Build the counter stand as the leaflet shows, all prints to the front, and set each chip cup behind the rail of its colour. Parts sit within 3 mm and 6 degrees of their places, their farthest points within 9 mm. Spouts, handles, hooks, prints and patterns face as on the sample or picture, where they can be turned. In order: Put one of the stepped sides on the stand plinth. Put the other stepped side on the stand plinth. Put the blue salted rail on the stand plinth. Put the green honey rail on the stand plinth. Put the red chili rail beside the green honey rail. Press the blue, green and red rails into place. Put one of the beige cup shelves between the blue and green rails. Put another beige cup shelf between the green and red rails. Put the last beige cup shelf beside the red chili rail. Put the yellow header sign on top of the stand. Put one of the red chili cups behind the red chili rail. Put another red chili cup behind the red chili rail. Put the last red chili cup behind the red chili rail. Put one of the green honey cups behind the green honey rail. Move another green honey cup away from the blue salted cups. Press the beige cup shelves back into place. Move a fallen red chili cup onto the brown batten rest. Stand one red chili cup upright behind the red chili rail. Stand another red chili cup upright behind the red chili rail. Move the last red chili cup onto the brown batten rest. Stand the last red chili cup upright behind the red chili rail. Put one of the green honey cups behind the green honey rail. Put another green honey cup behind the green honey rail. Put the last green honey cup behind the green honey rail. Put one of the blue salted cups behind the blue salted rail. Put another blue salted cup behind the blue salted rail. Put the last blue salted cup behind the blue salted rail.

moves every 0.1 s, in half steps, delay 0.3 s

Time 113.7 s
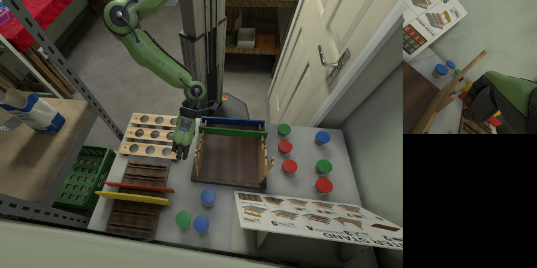C558 R476653329474594477483472405015t515532624i523562625m506562626r490540565e440571396

hold
R500500500
hold
hold
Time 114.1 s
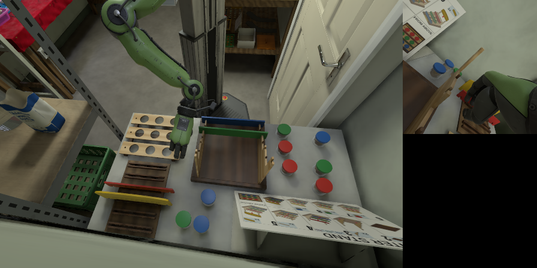C558 R475653329474594477482472406015t515532624i523562625m506562626r490540565e440570396

hold
R491504494499500502500
R474506487
R453512475501500504500
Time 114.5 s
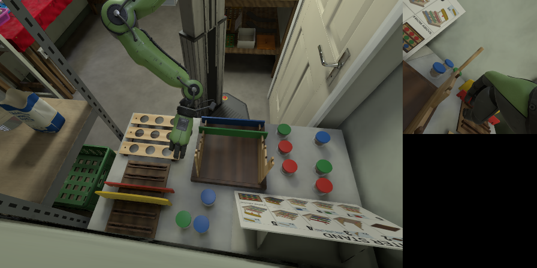C558 R474653329474594477482472406015t515532624i523562625m506562626r490540565e440571396

R437518463500500506500
R423522455501500504500
R414520449
R411516446
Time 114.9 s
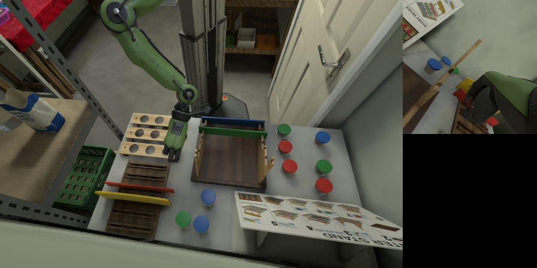C558 R466656324471593478483472405015t515532624i523562625m506562626r490540565e440570396

R413514446501498498500
R420510450500496494500
R429508455498496491500
R444506463498494491500
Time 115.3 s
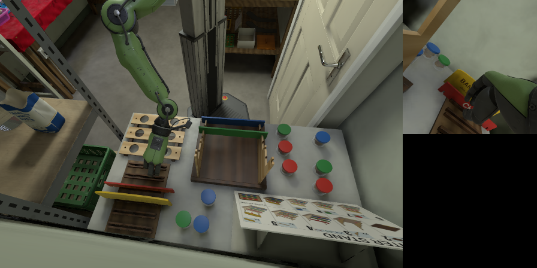C558 R447660314471593478484473405015t515532624i523562625m506562626r490540565e440572397

R460504471498494491500
R476502479498494491500
R489502487498496493500
hold
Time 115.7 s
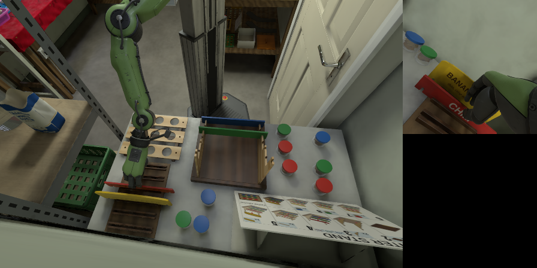C558 R435662306478595476486473405015t515532624i523562625m506562626r490540565e441576398

hold
hold
R500500500
hold
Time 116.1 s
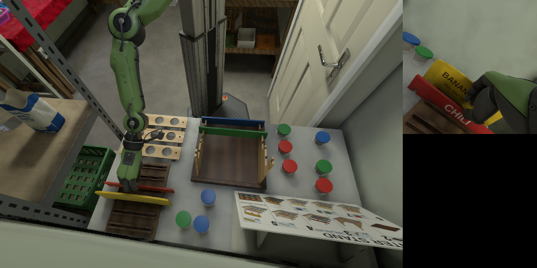C558 R434662304482595475487473405015t515532624i523562625m506562626r490540565e442578398

hold
R500506500501498498500
R502514501
R502520501
R502522499499500502500
R502520499501502504500
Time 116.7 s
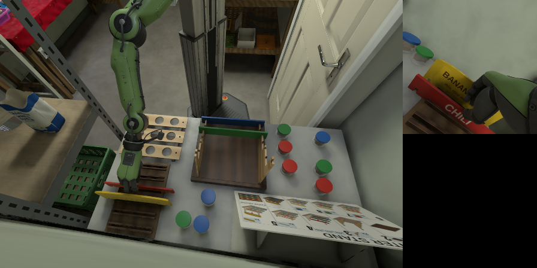C558 R434664305483595475487473405015t515532624i523562625m506562626r490540565e443580398

R502518499500502506500
R502514499
R500514500500500500500
R500508500
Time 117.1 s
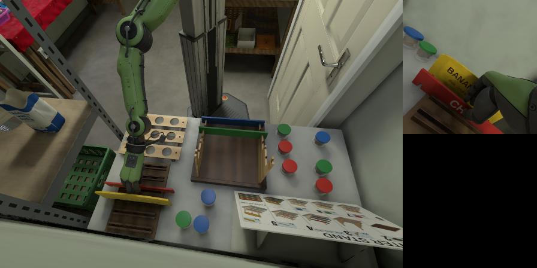C558 R434668304480595475487473405015t515532624i523562625m506562626r490540565e446586399

hold
hold
hold
Rt500503501i500495500m500494500
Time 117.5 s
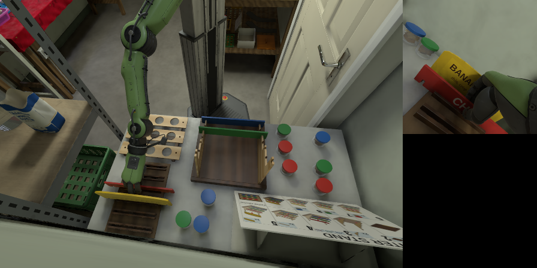C558 R434670304480595476487473405015t515532624i523562625m506562626r490540565e447588399

hold
Rt500504500i500494500m500494499
Rt500506500i500494500m500494500
Ri500494500m500494500
Rt500503499i500498499m500499499
Rt501510496i499497498m500496497r500501499
